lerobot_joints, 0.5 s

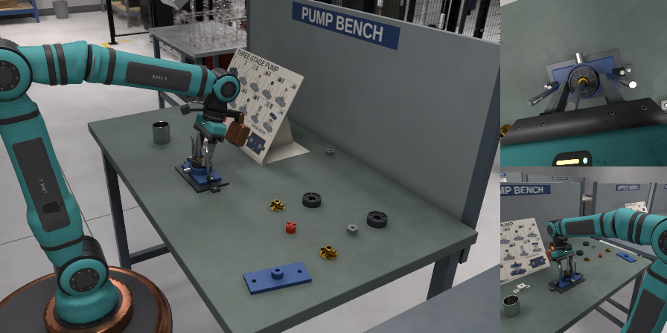R joints 8 -12 119 -1 93 -3, 443 -59 62, -34 3 -94, 9 100 0, 57. Camera -152 -1163 694, 51 72 -47, 82 -57 0
{"j1.pos": 8.2, "j2.pos": -11.8, "j3.pos": 118.9, "j4.pos": -1.2, "j5.pos": 92.6, "j6.pos": -2.6, "grip.pos": 51}

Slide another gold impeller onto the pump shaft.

{"j1.pos": 8.2, "j2.pos": -12.7, "j3.pos": 112.9, "j4.pos": -1.2, "j5.pos": 99.5, "j6.pos": -2.8, "grip.pos": 51}
